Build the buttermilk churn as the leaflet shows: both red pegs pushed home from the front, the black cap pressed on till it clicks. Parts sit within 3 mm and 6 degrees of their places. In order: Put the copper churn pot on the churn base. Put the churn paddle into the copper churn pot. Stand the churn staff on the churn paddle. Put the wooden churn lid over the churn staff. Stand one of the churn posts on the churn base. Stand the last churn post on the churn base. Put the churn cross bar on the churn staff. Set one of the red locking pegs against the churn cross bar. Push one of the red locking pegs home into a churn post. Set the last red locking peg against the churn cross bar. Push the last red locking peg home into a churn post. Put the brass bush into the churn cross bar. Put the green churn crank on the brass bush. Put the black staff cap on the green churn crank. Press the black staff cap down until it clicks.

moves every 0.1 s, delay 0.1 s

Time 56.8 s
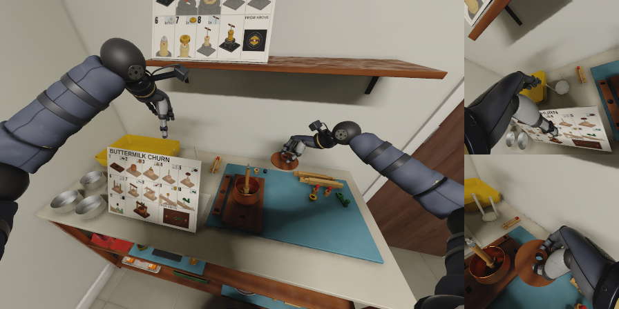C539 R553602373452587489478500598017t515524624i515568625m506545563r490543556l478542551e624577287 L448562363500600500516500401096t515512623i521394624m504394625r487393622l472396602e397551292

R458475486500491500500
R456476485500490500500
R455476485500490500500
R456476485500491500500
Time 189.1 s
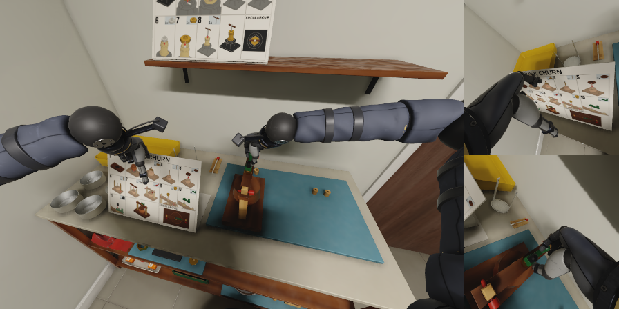C539 R516594359497600507468493595017t515525624i515569625m506544573r490540565l478540559e602531307 L433584337500600500542500409096t515513623i524394624m506394625r490460566l479461559e377549270

R501498497508500503500
R500498498505500502500e502500498
hold
R500500500501500500500
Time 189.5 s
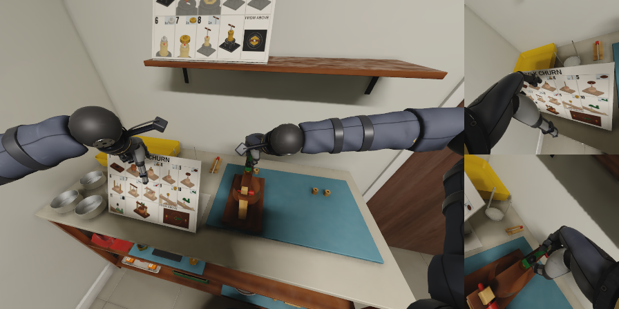C539 R517592358493598521469478592016t515525624i515569625m506544574r490540566l479539560e605533306 L433584337500600500542500409096t515513623i524394624m506394625r490460566l479461559e376549270

hold
hold
Rt505502500i500504501m500500501
Rt528514498i499521500m499502517r500499505l500500501
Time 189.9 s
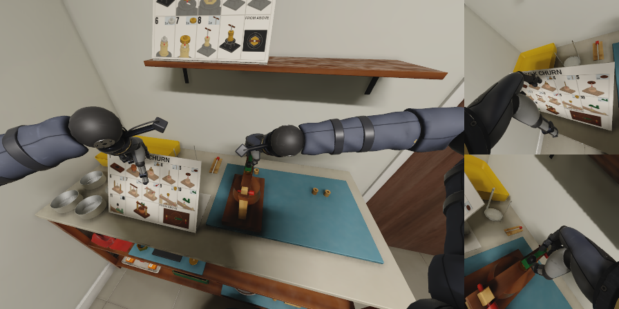C539 R517593358493597522469477592016t515525624i515569625m506544574r490540566l479539560e605533306 L433585337500600500542500409096t515513623i524394624m506394625r490460566l479461559e376549269

Rt547534485i502547492m498526544r498509535l499500516
Rt546551469i508561477m497578544r494552554l492521540
Rt520559457i509547476m499605508r492596530l483565536
Rt494547464i509523484r495588499l480579509
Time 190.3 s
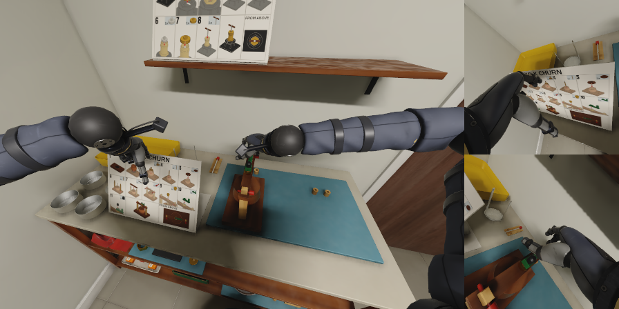C539 R517593358493597522469477592029t569565604i519626612m503594627r486568617l477548592e605533306 L433585337500600500542500409096t515513623i524394624m506394625r490460566l479461559e376549270

Rt486527479i505509492l487559485
Rt491508495i502500501m501506494l497523485
Rt498493505i495479517m500481513r500494504
Rt494478512i491445528m499433519r502455517l502484510
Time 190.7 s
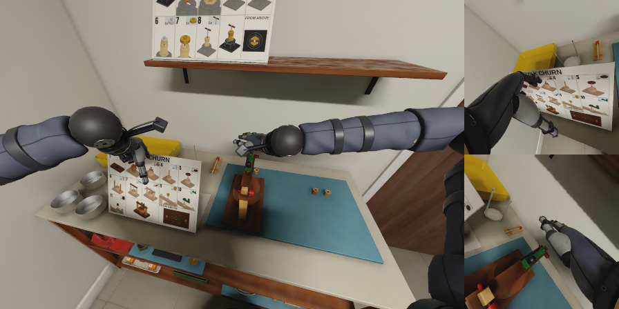C539 R517593358493597522469477592029t559601576i526640601m504651605r483638604l459620589e605533306 L433585337500600500542500409096t515513623i524394624m506394625r490460566l479461559e376549270

Rt483465511i492422520m501402488r505414496l510442512
Rt470457501i497433506m502421458r506417459l517423483
Rt472465495m504462453r505452451l514442460
Rt482478493i501483496l510478465
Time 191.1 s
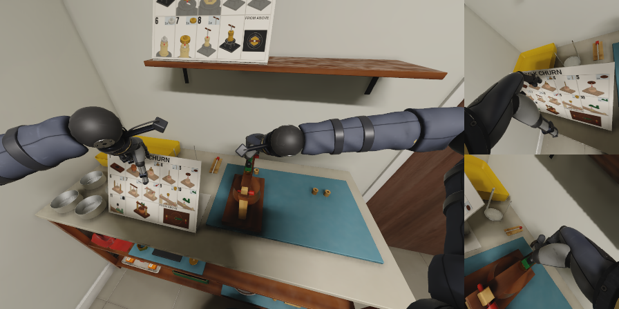C539 R517593358493597522469477592000t536561587i516557627m506547589r489544587l471547588e605533306 L433585337500600500542500409096t515513623i524394624m506394625r490460566l479461559e376549270

Rt492491497i500495499m500499492l503497486
Rt496497497m500500498r500500494l501500495
R500501500t497498498i500498499l500500496
R500503501t499499498
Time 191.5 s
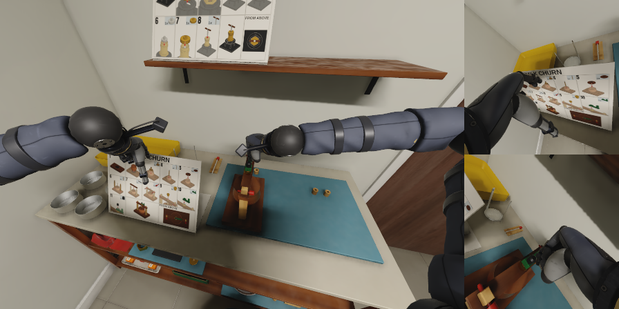C539 R517593358493597522469477592000t523545583i517549625m506544575r490540570l477538563e605533306 L433585337500600500542500409096t515513623i524394624m506394625r490460566l479461559e376549270

R499506501t499500498i500501500
R499506501i500502501
R500506500i500502501
R500507500
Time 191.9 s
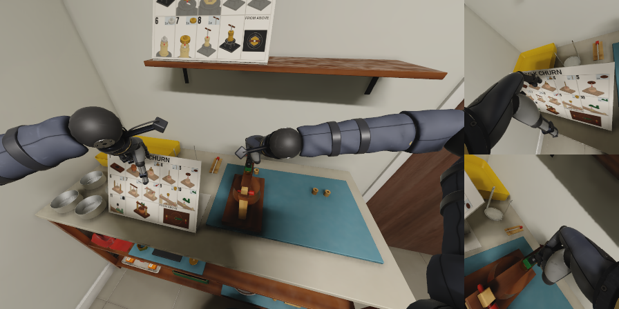C539 R516595359493597522469477592000t521543581i518546624m506544575r490540566l477538560e605534306 L433585337500600500542500409096t515513623i524394624m506394625r490460566l479461559e376549270

R500508499
R501509499
R501513499i499501500
R502515499
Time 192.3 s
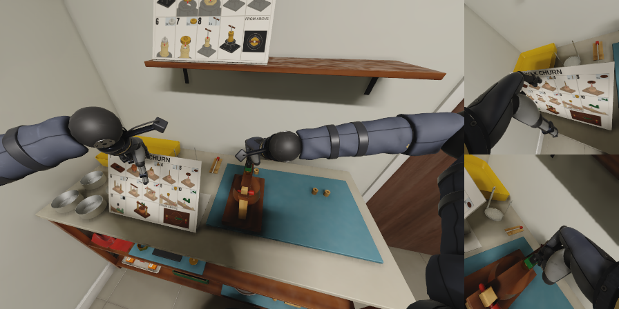C539 R516596359492597523469476592000t521544580i518547624m506544575r490540566l477538560e605535307 L433585337500600500542500409096t515513623i524394624m506394625r490460566l479461559e376549270

R502516500i499501500
R502516500
hold
hold
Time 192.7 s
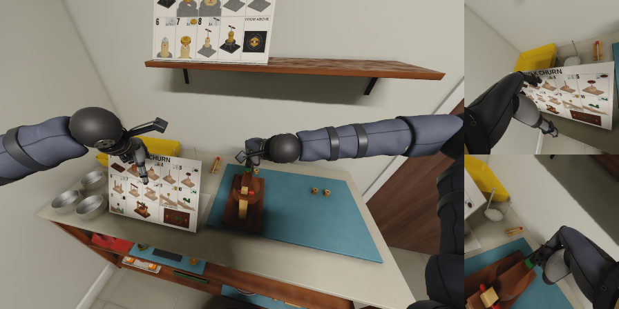C539 R516596359491597524469475592000t521544580i517547624m506544575r490540566l477538560e605536308 L433585337500600500542500409096t515513623i524394624m506394625r490460566l479461559e376549271

hold
R503510500
R503505500
R502500501
R501495501e497493499
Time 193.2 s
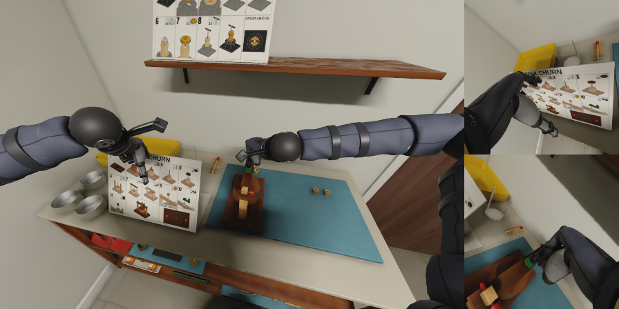C539 R516596358492597522469476592000t521544580i517547624m506544575r490540566l477538560e605536307 L433585337500600500542500409096t515513623i524394624m506394625r490460566l479461559e376549270

R500490500e497490498
R500487499
R500492499i500502501
hold
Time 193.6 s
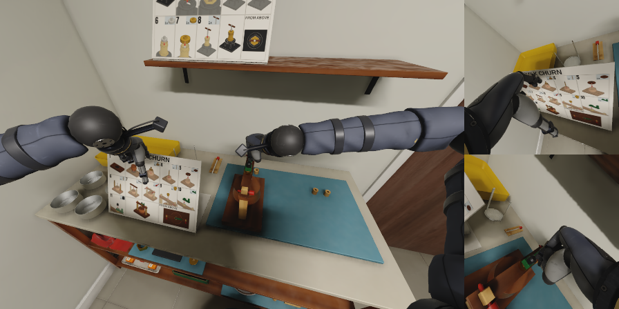C539 R517592358493597522469477592000t521544580i517546624m506544575r490540566l477538560e605533306 L433584337500600500542500409096t515513623i524394624m506394625r490460566l479461559e376549270

hold
hold
hold
R500492499 L500500499
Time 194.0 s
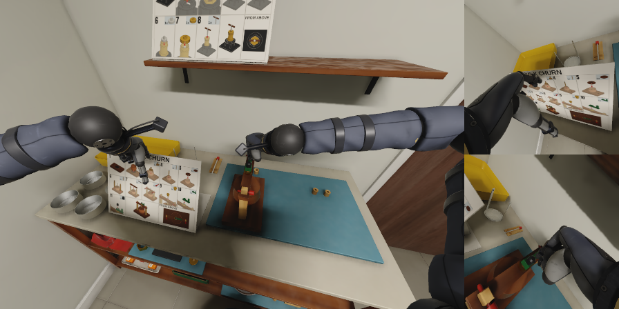C539 R517592358493597522469477592000t521544580i517548625m506544575r490540566l477538560e605532305 L433585337500600500542500409096t515513623i524394624m506394625r490460566l479461559e376549269

R500484500
R500482500
R500485500
R500491500
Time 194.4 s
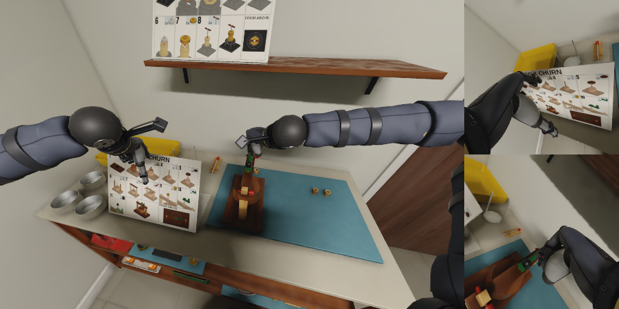C539 R516586358493597522469477592000t521544580i517548625m506544575r490540566l477538560e605530304 L433585337500600500542500409096t515513623i524394624m506394625r490460566l479461559e376549270

hold
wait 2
Rt500500502i499503501
Rt499498518i498517504
Rt497481538i497537503l501500500
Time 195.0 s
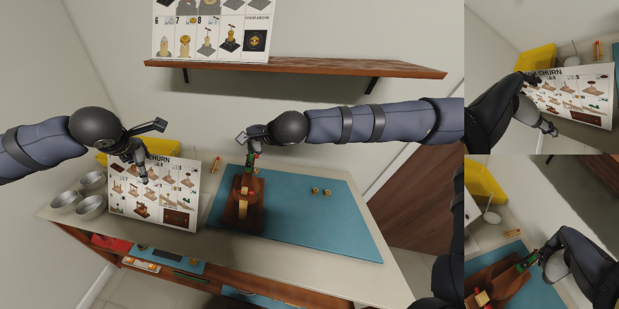C539 R516584358493597522469477592000t521544581i517549625m506544575r490540566l477538560e605529304 L433585337500600500542500409096t515513623i524394624m506394625r490460566l479461559e376549269

Rt495458540i498543500
Rt496449524i500541496l501501500
hold
Rt499483498
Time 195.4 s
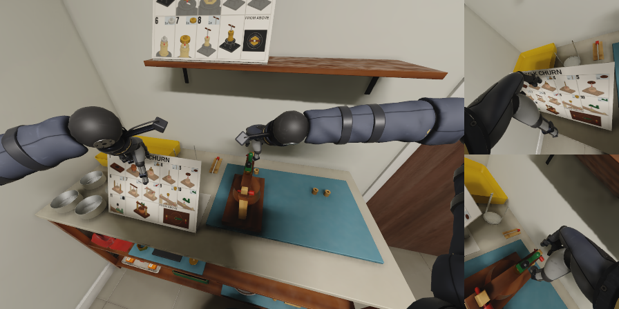C539 R516584358493597522469477592045t516507625i515591628m506544575r490540566l478539560e605530304 L433585337500600500542500409096t515513623i524394624m506394625r490460566l479461559e376549269

Rt499493498
hold
Rt500507501i500496501
Rt500516501i499488501
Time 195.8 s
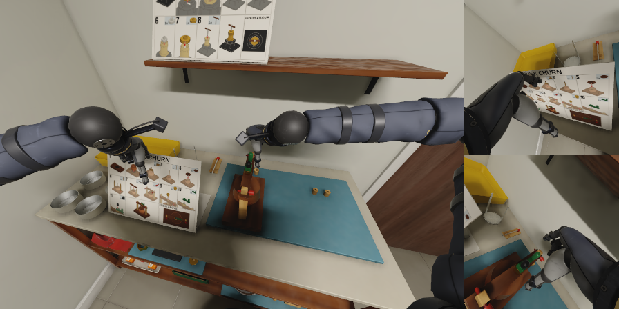C539 R516584358493597522469477592070t515488623i515603624m506544575r490540566l478539560e605530304 L433585337500600500542500409096t515513623i524394624m506394625r490460566l479461559e376549270

Rt500515501i499488500
Rt500511500i500492499
Rt500512500i500492499
Rt500513500i500488500
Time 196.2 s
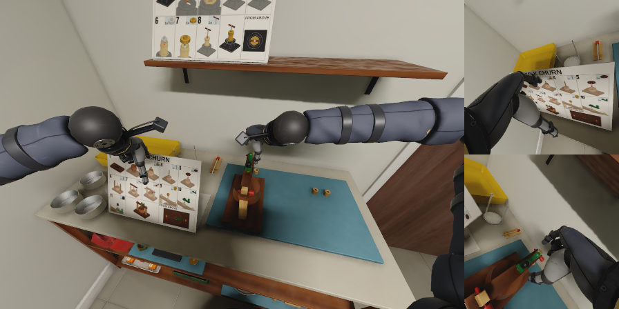C539 R516584358493597522469477592047t515505625i515590625m506544575r490540566l478539560e605530304 L433585337500600500542500409096t515513623i524394624m506394625r490460566l479461559e376549270

Rt500511500i500488500
Rt500510500i500488500
Rt500508500i500490500
Rt500503500i500495500
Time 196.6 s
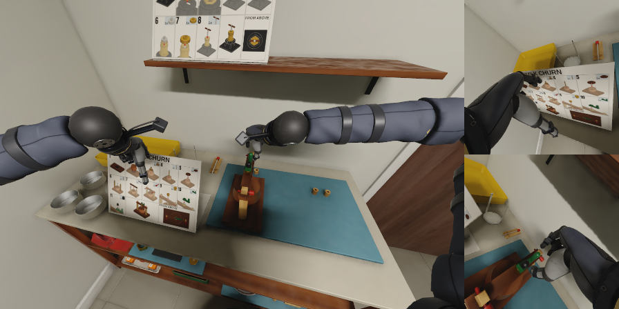C539 R516584358493597522469477592026t515519625i515576625m506544575r490540566l478539560e605530304 L433585337500600500542500409096t515513623i524394624m506394625r490460566l479461559e376549270

Rt500503500i500496500
Rt500503499i500495499m500500499r500500499
Rt501511497i502488497m500500497r500500497l501500498
Rt500503499i500497499m500500499r500500499l501500500
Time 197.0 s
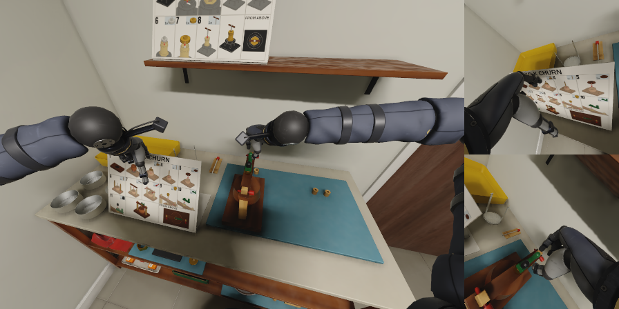C539 R516584358493597522469477592016t515525624i515567625m506544574r490540566l478539560e605530304 L433585337500600500542500409096t515513623i524394624m506394625r490460566l479461559e376549270

Rt501507499i501494499m500500499r500501498l501500498
Rt500495502i499506502m500500502r500500501l500500501
Rt499495501
Ri499506501
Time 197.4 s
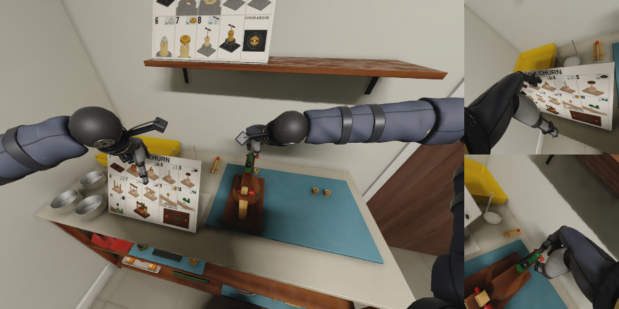C539 R516584358493597522469477592011t516528624i516565625m507544573r490540565l479539559e605530304 L433585337500600500542500409096t515513623i524394624m506394625r490460566l479461559e376549270

hold
hold
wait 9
R500501500498500499500
R500502501497500499500
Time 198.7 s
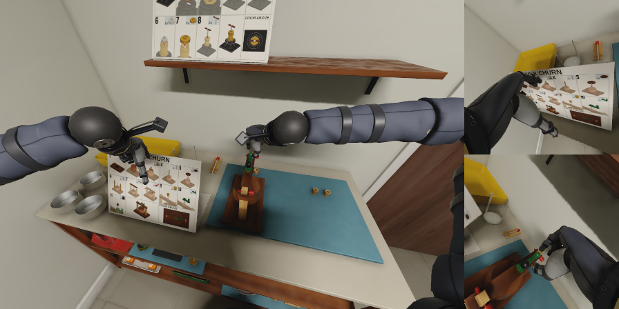C539 R516584358493597521469478592016t515525624i515569625m507544574r490540566l479539559e605530304 L433585337500600500542500409096t515513623i524394624m506394625r490460566l479461559e376549270

R499502502497500499500
R499503501496500499500
R499503501496500499500
R500502501497500499500
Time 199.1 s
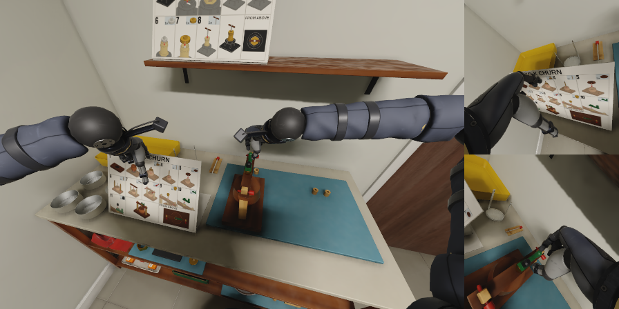C539 R516586358494598516469483593016t515525624i515569625m507544574r490540566l479539559e604529305 L433585337500600500542500409096t515513623i524394624m506394625r490460566l479461559e376549269

R500502501497500499500
R500503501496500498500
R499503501496500498500
R499502501497500499500
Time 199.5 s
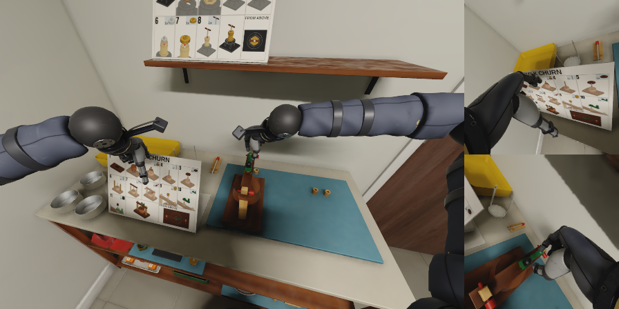C539 R516587359496599511468488594016t515525624i515569625m507544574r490540566l479539559e602529306 L433585337500600500542500409096t515513623i524394624m506394625r490460566l479461559e376549270

R499502501497500499500
R500502501496500499500
R500503501496500499500e495495501
R499503501497500499500e494496502
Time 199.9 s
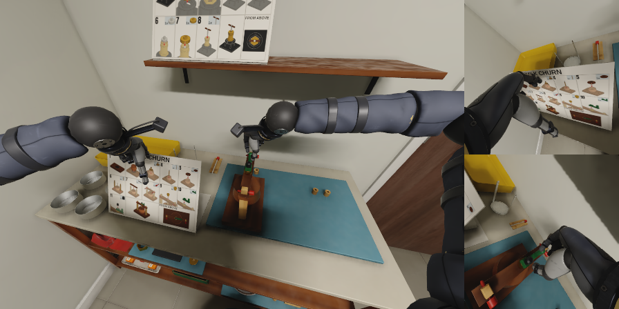C539 R516588359498600505468495595016t515525624i515569625m507544574r490540566l479539559e601528307 L433585337500600500542500409096t515513623i524394624m506394625r490460566l479461559e376549270

R499503501497500499500
R500505501497500499500
R500508501
R500512500499500500500
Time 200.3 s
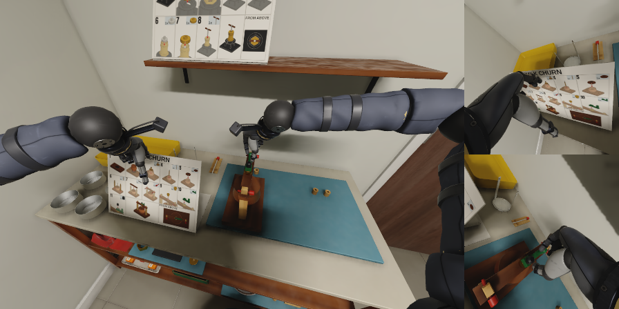C539 R516590360500600501468499595016t515525624i515569625m507544574r490540566l479539559e599527308 L433585337500600500542500409096t515513623i524394624m506394625r490460566l479461559e376549270

R500514500
R500515500
R500515499
R500513500
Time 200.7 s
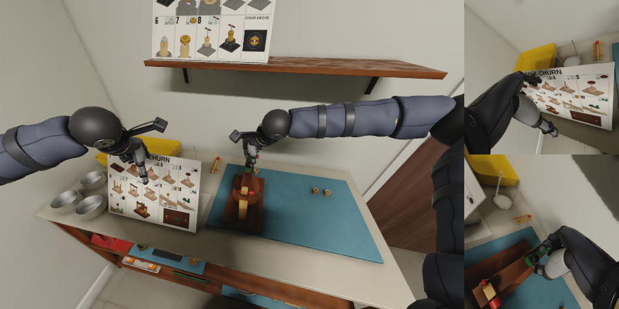C539 R516595360500600500468500595016t515525624i515569625m507544574r490540566l479539559e599530309 L433585337500600500542500409096t515513623i524394624m506394625r490460566l479461559e376549269

R500508500
hold
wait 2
Rt500505500i500496500
hold
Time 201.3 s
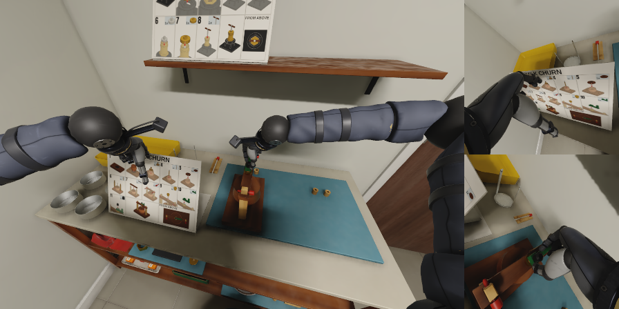C539 R516599359500600500468500595016t515525624i515569625m507544574r490540566l479539559e599532310 L433585337500600500542500409096t515513623i524394624m506394625r490460566l479461559e376549270

Ri500496500
Rt500504500i500496500
Ri500496500
Rt500503500i500495500
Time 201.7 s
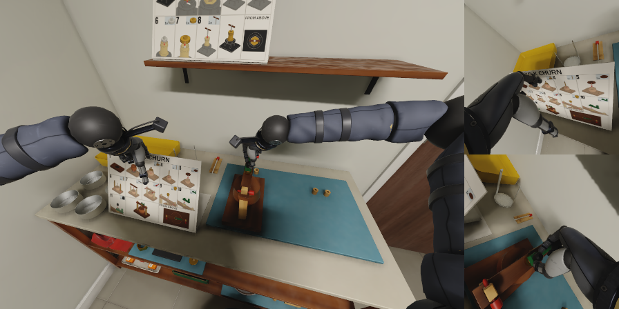C539 R516599359500600500468500595010t515529624i515565625m507544574r490540566l479539559e599532310 L433585337500600500542500409096t515513623i524394624m506394625r490460566l479461559e376549269

Rt500501499i500498499
Rt501508498i501492498m500500498r500501499l500500499
Rt501515495i502487495m500500497r500500497l501500497
Rt502517495i503485495m500500497
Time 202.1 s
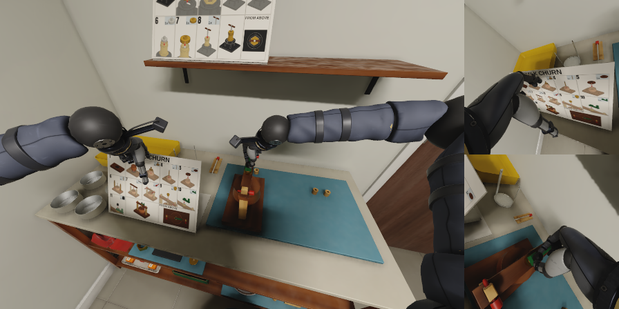C539 R516599360500600500468500595007t515531624i515562625m507544574r490540565l478539559e599532310 L433585337500600500542500409096t515513623i524394624m506394625r490460566l479461559e376549269

Ri503485495m500500497r500500497l501501497
Rm500500497r500500497l501500498
Rm500500497l500500498
R500499500m500500497r500500497l500500498
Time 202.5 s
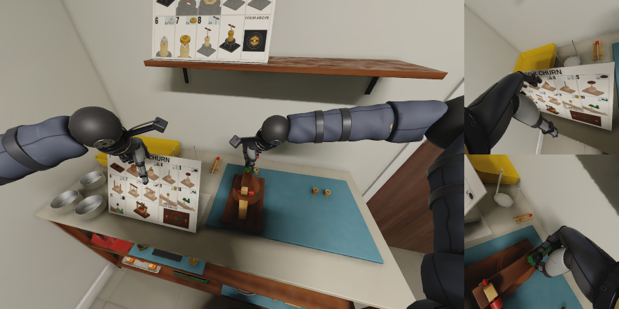C539 R516599360500600500468500595005t515532624i517561625m507544570r490540562l479540556e599532310 L433585337500600500542500409096t515513623i524394624m506394625r490460566l479461559e376549270

hold
Rm500500497r500501497l500501498
hold
Rm500500497l500501498
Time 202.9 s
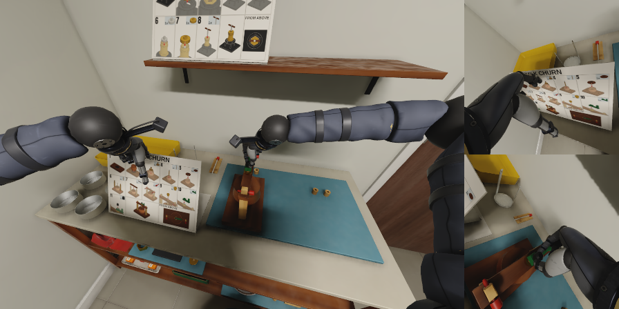C539 R516599360500600500468500595005t515532624i517561625m507544567r490540559l479540553e599532310 L433585337500600500542500409096t515513623i524394624m506394625r490460566l479461559e376549270

hold
Rm500501498r500501499l500501499
R500500499501500500500
R501501499
